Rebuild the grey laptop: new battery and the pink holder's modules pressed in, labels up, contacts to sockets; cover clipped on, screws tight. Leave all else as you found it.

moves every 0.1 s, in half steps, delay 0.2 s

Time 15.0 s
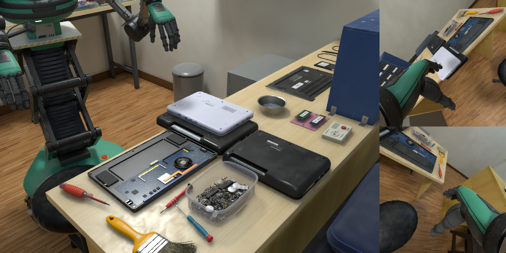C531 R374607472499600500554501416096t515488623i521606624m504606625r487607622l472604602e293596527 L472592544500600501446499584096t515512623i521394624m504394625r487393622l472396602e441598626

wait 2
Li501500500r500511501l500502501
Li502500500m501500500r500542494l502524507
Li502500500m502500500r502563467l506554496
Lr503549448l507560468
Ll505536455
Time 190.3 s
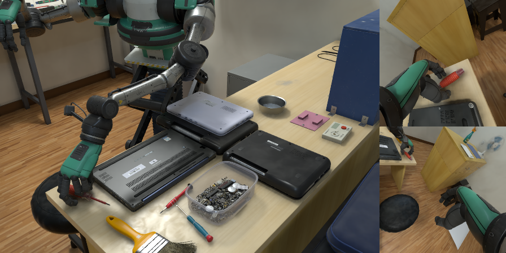C531 R361581513500600500483500401040t515519624i524574625m506574625r490541566l478539560e338583599 L432644407500600500549500587039t515480624i524426625m506426625r490460566l479461560e496589494

Lt500497500i500505500m500505500
Lt500496500i500505500m500505500
Lt500496500i500505500m500505500
Lt500496500i500505500m500505500
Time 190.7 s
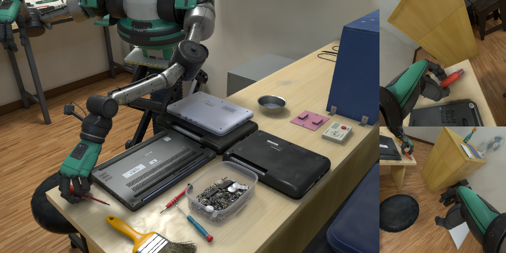C531 R361581513500600500483500401040t515519624i524574625m506574625r490541566l478539560e338583599 L432643407500600500549500587026t515475624i524434625m506433625r490460566l479461560e496589494

Lt500501500i500501500m500505500
Lm500505500
Lt500495499i500503499m500501499
Lt501486497i499507498m500503498r500500498l500499498
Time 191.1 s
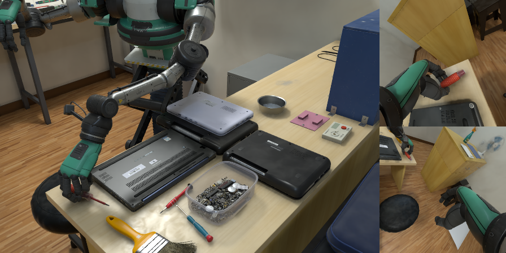C531 R361581513500600500483500401040t515519624i524574625m506574625r490541566l478539560e338583599 L432643407500600500549500587020t515473625i524437626m506439625r490460566l479461560e496589494

Lt500488497i499506498m500502498r500500497l501500497
Lt501488497i499506498m500504498r500500497l501500497
Lt501487497i499508498m500506498r500500497l501499497
L500494500r500500497l501500497
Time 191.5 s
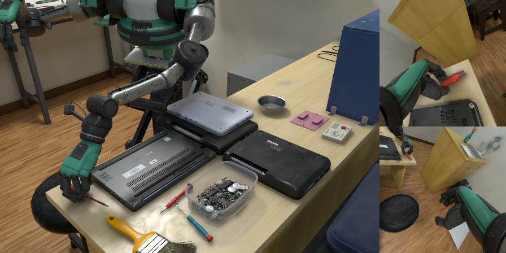C531 R361581513500600500483500401040t515519624i524574625m506574625r490541566l478539560e338583599 L432643407500600500549500587017t515471624i524438625m506439625r490460565l479461558e496589494

L500490500r500500497l500500498
L500480500t502486496m499506497r500500497l500500498
L502472501r500499497l500500498
L502458501
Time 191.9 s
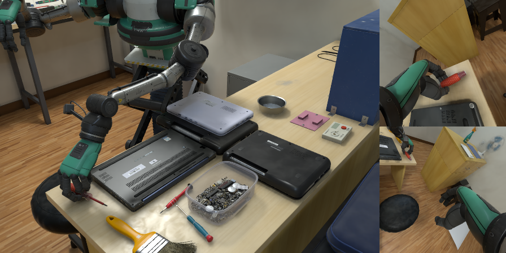C531 R361581513500600500483500401040t515519624i524574625m506574625r490541566l478539560e338583599 L432642407500600500549500587017t515471624i524439626m507440625r490460561l479461555e497589494

L502448501r500499498l500499498
L502444501
L502448501
L500458500m500505498r500499499l500499499
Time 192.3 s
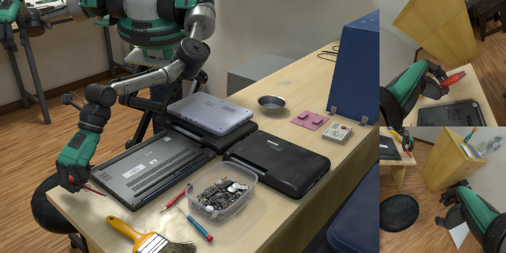C531 R361581513500600500483500401040t515519624i524574625m506574625r490541566l478539560e338583599 L432635407500600500549500587017t515471624i524438626m506440625r490459558l479460552e498586493

L500474500
L500488500
Lt503486496r499499499
hold
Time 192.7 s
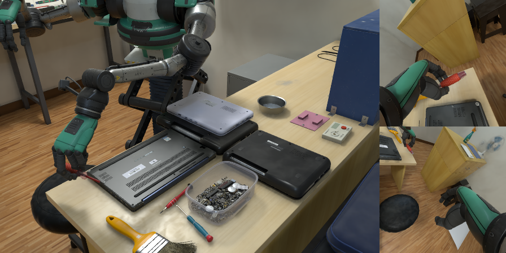C531 R361581513500600500483500401040t515519624i524574625m506574625r490541566l478539560e338583599 L432626407500600500549500587017t515471624i524438626m506440625r490458556l478459551e499584492

hold
R502492501 L502490501
R500476503e506484499 L502474501499498502500e490488510
R502458504499500502500e510468503 L502454501e477470522
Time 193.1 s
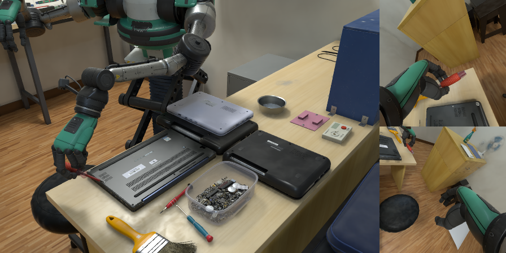C531 R361581513500600500483500401040t515519624i524574625m506574625r490541566l478539560e338583599 L432626407500600500549500587017t516471624i524438626m506440625r490457556l478458551e499583492

R502444504e513454503 L499442504e469452526
R502446504e511456499 L501448506t502485496i498509497e467450525
R500454500e513460497 L500458503t502484495m500506497e470450522
R498464496e512464502 L497470500501502498500e470444522
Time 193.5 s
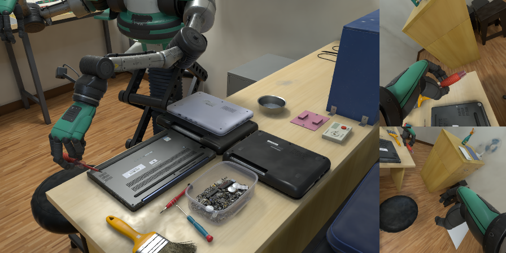C531 R361572513499600500483499401040t515519624i524574625m506574625r490541566l478539560e339577598 L432616407499600499548501588017t516471624i524438626m506440625r490457556l478458551e495577495

R498476496501500498500e512468507 L497482500e467442522
R500492497e509484505 L499496502501500498500i498510497e473462517
Re503498503 L500504503t502482494i498511496m499507497
Lt503481494i498512496m499508497
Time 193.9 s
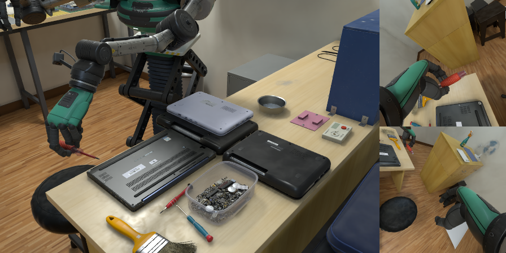C531 R361564513500600500483500401040t515519624i524574625m506574625r490541566l478539560e342569598 L432609407500600500549500587016t516470624i524438626m507440625r490457556l478458551e488566500

hold
hold
L504490524499502502500
L505486551499504502500
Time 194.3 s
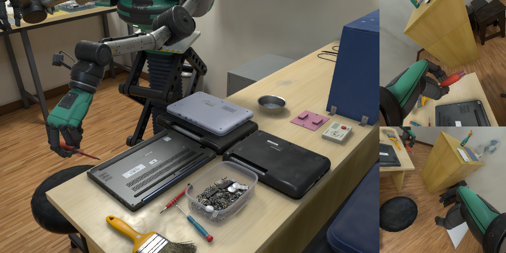C531 R361565513500600500483500401040t515519624i524574625m506574625r490541566l478539560e342569599 L432610407500600500548500587016t516470624i523438626m506440625r490457556l478458551e487565500

L509488574500504500500
L508484592500506500500
L510484603502508501500
L507484606502510501500
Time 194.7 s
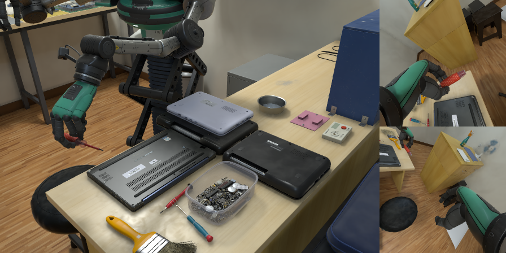C531 R361565513500600500483500401040t515519624i524574625m506574625r490541566l478539560e342569599 L432608417500600499551501586016t516470624i523438626m506440625r490457556l478458551e496577502

L505484605503510500500
L507484603503508500500
L507486603503508500500
L505486605501508498500
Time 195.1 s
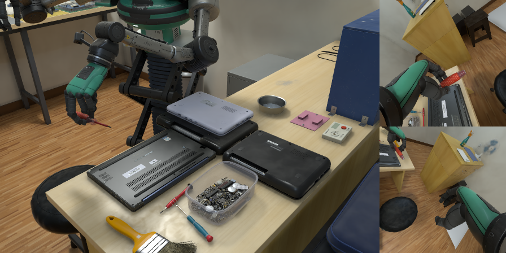C531 R361564513500600500483500401040t515519624i524574625m506574625r490541566l478539560e342569599 L433606439499600499557501582016t516470624i523438626m506440625r490457556l478458551e507590508

L505486605501510498500
L504486603503510500500t501481494m500507497
L504486603503508500500
L504484603500508500500
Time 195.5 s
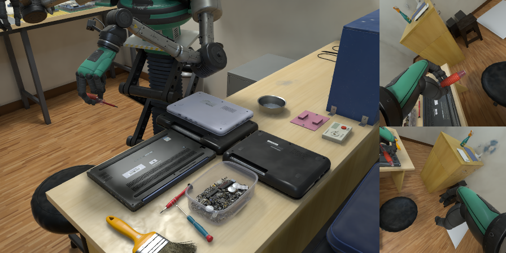C531 R361564513500600500483500401040t515519624i524574625m506574625r490541566l478539560e342569599 L434603461500600499562501579016t516470624i523438626m506440625r490457556l478458551e514597513

L504486606500510500500e515512517
L504486603501510498500
L502488587503508500500
L501492565503506500500
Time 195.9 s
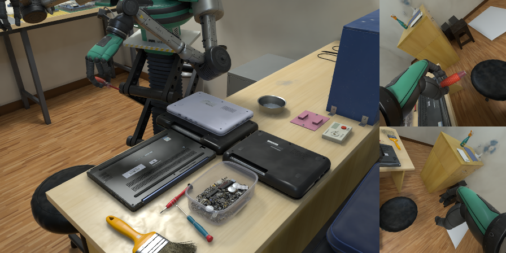C531 R361564513500600500483500401040t515519624i524574625m506574625r490541566l478539560e342569599 L435600483499600499567502574016t515470624i523438626m507440625r490457556l478458551e518601518

L501496537
L502498514
L500498503
hold
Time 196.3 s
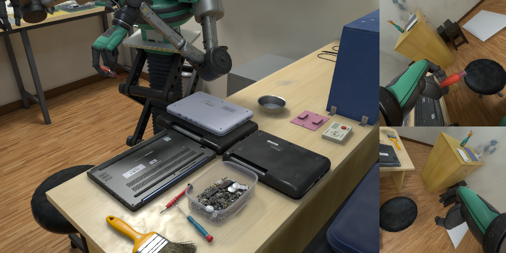C531 R361564513500600500483500401040t515519624i524574625m506574625r490541566l478539560e342569599 L435598497499600499570501571016t515470624i523439626m507440625r490457556l478458551e518603520

hold
B498503509
B494509525
B489515543
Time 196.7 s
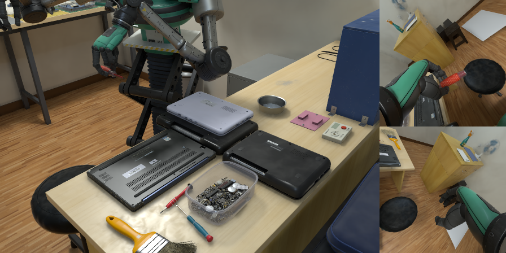C531 R361564513500600500483500401040t515519624i524574625m506574625r490541566l478539560e342569599 L435598498499600500570501571016t515470624i523439626m507440625r490457556l478458551e518603520

B485519555
B484521561
B484520559
B487517551
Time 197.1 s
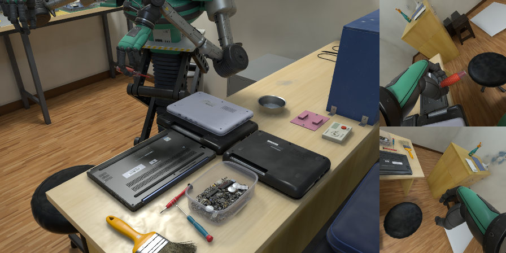C531 R382565502500600500496500400040t515519624i524574625m506574625r490541566l478539560e350569587 L458598496499600500560500580016t515470624i523439626m507440625r490457556l478458551e534602528

B491512537
Lt503481494m499507497 B496506519
B502505514
B509511524
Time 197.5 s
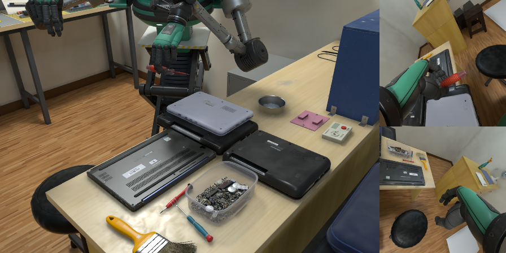C531 R405564494500600500509500400040t515519624i524574625m506574625r490541566l478539560e362569572 L480598498499600500549501587016t515470624i523439626m507440625r490457556l478459551e552603541

B515519541
B520525554
B522528561
B521528560
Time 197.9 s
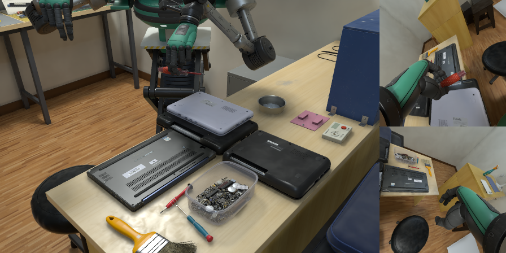C531 R418565482501600500518500402040t515519624i524574625m506574625r490541566l478539560e369569559 L493598493500600499541501591016t515470624i523438626m506440625r490457556l478459551e561602543

B518523552
B513516538
B507508519
hold
